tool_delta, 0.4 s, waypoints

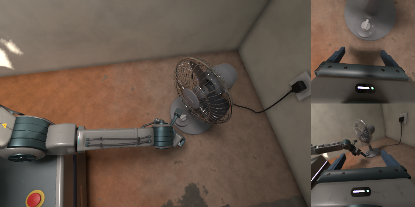R 230 546 -139, -9 7 99, 96 28 7, 110. L 104 757 217, 27 90 34, 78 0 -62, 110. Camera 832, 5 91 41, 100 -5 0

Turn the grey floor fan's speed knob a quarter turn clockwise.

R500500500500500500500 L519506520506529490459
